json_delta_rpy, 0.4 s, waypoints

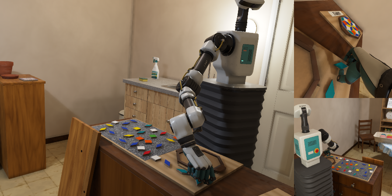R 456 -534 19, 1 0 -100, 94 33 0, 19, tips 17 23 106, 17 71 107, 6 44 74, -10 40 66, -21 39 59. Base. Camera 1097 -1050 496, -90 39 -21, 39 92 7

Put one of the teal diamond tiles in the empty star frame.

{"arm": {"position": {"x": -3.5, "y": 0.9, "z": -8.5}, "rotation": {"roll": 0.2, "pitch": 0.8, "yaw": -0.2}, "grip": 0.12, "thumb": {"thumb_x": 0.0, "thumb_y": 5.0, "thumb_z": 0.0}, "index": {"index_x": 0.0, "index_y": -5.0, "index_z": 0.0}, "middle": {"middle_x": -0.3, "middle_y": -0.4, "middle_z": 0.6}, "ring": {"ring_x": -0.3, "ring_y": -0.7, "ring_z": 0.2}, "little": {"little_x": 1.0, "little_y": -0.2, "little_z": 0.2}}, "base": {"forward": 0.1, "left": 0.0, "turn_left": 0.1}}
